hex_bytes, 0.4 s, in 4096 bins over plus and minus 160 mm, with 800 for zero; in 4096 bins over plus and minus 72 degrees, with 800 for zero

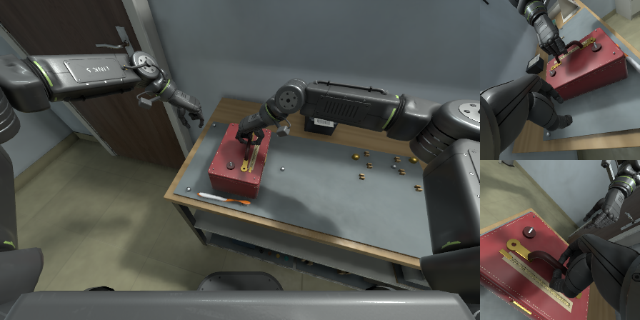R 27 406 381, 0 100 0, -98 0 22, 3, tips 14 26 90, 15 47 91, 6 37 60, -8 34 53, -18 33 48. L -153 383 445, 0 100 0, -100 0 -9, 15, tips 13 -20 104, 13 -59 105, 6 -36 62, -8 -34 55, -18 -33 50. Base. Head 0 52. Camera 1308, 0 79 61, 100 0 0

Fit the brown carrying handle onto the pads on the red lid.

7FF805792800800800FED8008008008008008008018017E07F48007E37FD80E7DB800800800800800800CFC800800800800800800800800800800800800800800800800800800800800
